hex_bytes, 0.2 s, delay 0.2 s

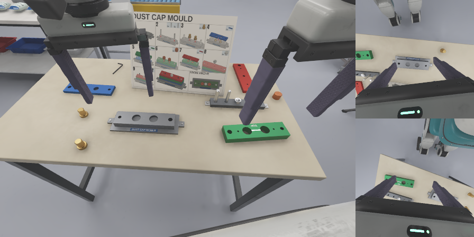R 191 210 186, -1 100 1, -99 -1 -15, 128. L -134 239 270, 0 100 0, -98 0 -18, 128. Base. Camera 467, 0 77 63, 100 0 0

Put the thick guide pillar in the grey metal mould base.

7BC75B7D27B07C194C000800800800800800800000800800800
